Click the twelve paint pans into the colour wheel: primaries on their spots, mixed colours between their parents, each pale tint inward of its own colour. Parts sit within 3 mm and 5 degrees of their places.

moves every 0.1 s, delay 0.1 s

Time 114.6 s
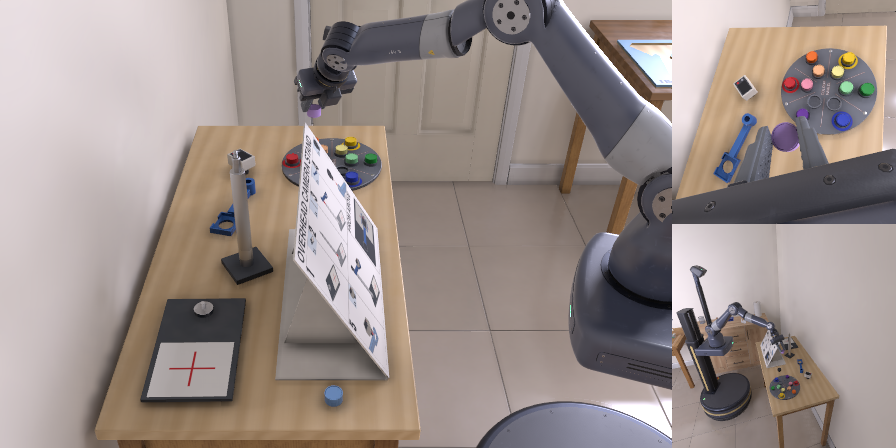C537 R488672575474579556591501541028e569592499

R507552533
R505553530501499500500
R504550524501498500500
R504545519502497500500
R504536514
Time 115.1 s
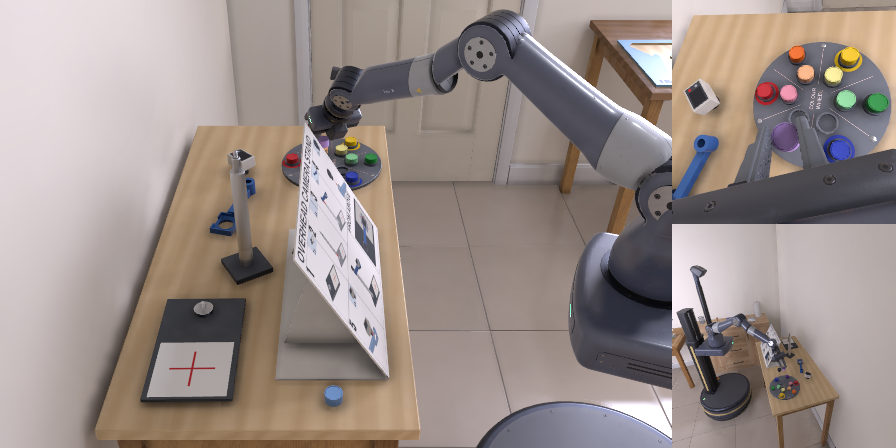C537 R492702592474579555591500542028e564613513

R503528508501499501500
R501515503501499501500
hold
hold
hold
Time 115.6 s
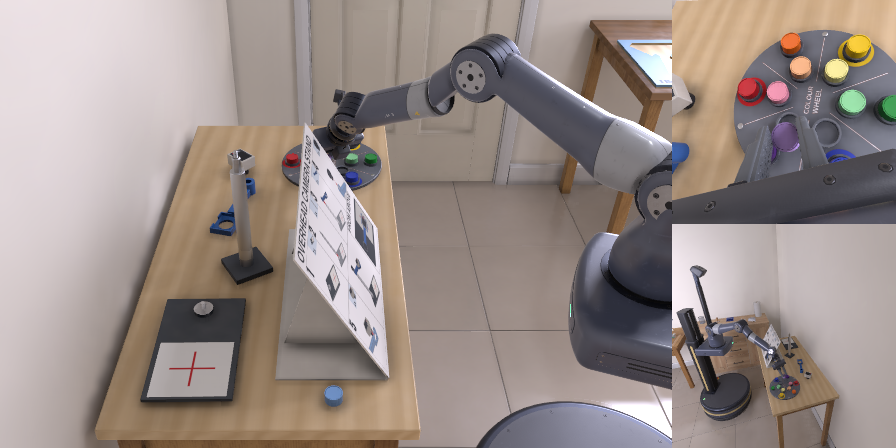C537 R493714597472578556589500545028e563623517

R501499500
R499502504
R496507510
R495512512
R497514510
R498513506
